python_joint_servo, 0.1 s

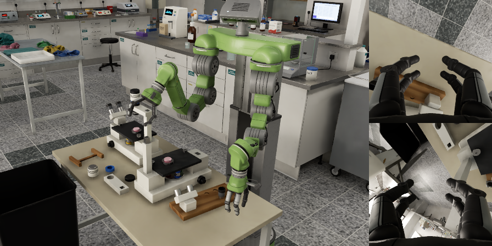R joints -18 -2 64 89 109 145 -13, 568 -91 369, 65 0 -76, -62 58 -53, 66, tips 19 -41 146, 18 41 146, -18 41 147, -18 -41 146. L joints 30 -22 68 65 122 146 -68, 412 388 107, 0 0 -100, 94 35 0, 45, tips 18 31 147, 18 -30 147, -18 -31 147, -18 31 147. Torso joints 659. Base. Camera 1326 1182 976, -58 -72 -39, -78 62 2
right.servo_j([-0.318, -0.029, 1.113, 1.554, 1.909, 2.532, -0.226])
right.gripper.move(0.066)
right.move_thumb(0.019, -0.041, 0.146)
right.move_index(0.018, 0.041, 0.146)
right.move_middle(-0.018, 0.041, 0.147)
right.move_ring(-0.018, -0.041, 0.146)
left.servo_j([0.522, -0.377, 1.190, 1.137, 2.123, 2.542, -1.181])
left.gripper.move(0.045)
left.move_thumb(0.018, 0.031, 0.147)
left.move_index(0.018, -0.030, 0.147)
left.move_middle(-0.018, -0.031, 0.147)
left.move_ring(-0.018, 0.031, 0.147)
torso.move(0.659)
base.move(0.000, 0.000, 0.000)

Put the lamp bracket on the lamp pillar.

right.servo_j([-0.222, 0.071, 0.952, 1.533, 1.945, 2.584, 0.091])
left.servo_j([0.522, -0.378, 1.190, 1.137, 2.122, 2.543, -1.181])
left.move_thumb(0.018, 0.030, 0.147)
left.move_index(0.018, -0.030, 0.146)
left.move_middle(-0.018, -0.030, 0.147)
left.move_ring(-0.018, 0.030, 0.147)
